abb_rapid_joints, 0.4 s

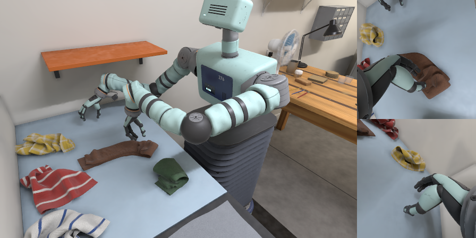R joints 26 38 8 103 60 -89 35, 564 -379 841, 14 0 -99, 99 0 14, 53, tips 12 7 104, 18 72 105, 3 72 105. L joints 90 18 -67 84 107 -106 67, 444 -80 873, -32 36 -87, -58 66 49, 27, tips 13 -20 104, 18 -60 105, 3 -60 106. Torso joints 191. Base. Camera 727 594 1414, -49 -69 -53, -83 56 3
T_ROB_R: MoveAbsJ [25.6,38.3,8.4,103.5,59.5,-89.0,35.0], vmax, fine, tool0;
T_ROB_R: g_MoveTo 52.8;
T_ROB_R: Set_thumb [12.3,6.8,104.3];
T_ROB_R: Set_index [17.7,72.3,105.4];
T_ROB_R: Set_middle [3.4,72.1,105.3];
T_ROB_L: MoveAbsJ [89.6,17.6,-67.5,83.9,107.2,-105.6,67.2], vmax, fine, tool0;
T_ROB_L: g_MoveTo 27.5;
T_ROB_L: Set_thumb [12.7,-19.7,104.3];
T_ROB_L: Set_index [17.8,-59.8,105.1];
T_ROB_L: Set_middle [3.4,-59.7,105.6];
Set_torso [190.9];
Set_base [0.0,0.0,0.0];

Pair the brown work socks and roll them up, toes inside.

T_ROB_R: g_MoveTo 52.9;
T_ROB_R: Set_thumb [12.3,6.5,104.3];
T_ROB_R: Set_index [17.6,72.3,105.4];
T_ROB_R: Set_middle [3.3,71.9,105.3];
T_ROB_L: MoveAbsJ [82.3,27.4,-64.5,105.4,90.2,-97.1,72.4], vmax, fine, tool0;
T_ROB_L: g_MoveTo 38.4;
T_ROB_L: Set_thumb [12.6,-12.6,104.3];
T_ROB_L: Set_index [17.9,-66.0,105.1];
T_ROB_L: Set_middle [3.4,-65.8,105.1];
Set_base [0.0,0.1,0.0];
